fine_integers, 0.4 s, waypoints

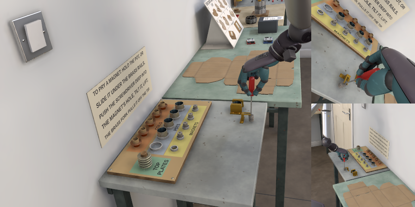R 426 -146 101, 12 -5 -99, 99 9 11, 6, tips 16 38 124, 23 57 124, 7 61 125, -9 40 60, -21 39 55. Base. Camera 242 772 554, 46 -77 -44, -88 -44 -15
42638,-14639,10128,20339,22299,614,563,1566,3847,12366,2313,5671,12423,662,6150,12540,-947,4044,5986,-2090,3943,5457,0,0,0

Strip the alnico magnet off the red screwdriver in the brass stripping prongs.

43333,-14557,10918,20338,22307,601,0,1666,6046,11416,2151,4792,12057,567,4801,11840,-1046,4142,5647,-2099,4057,5178,18,-5,-4
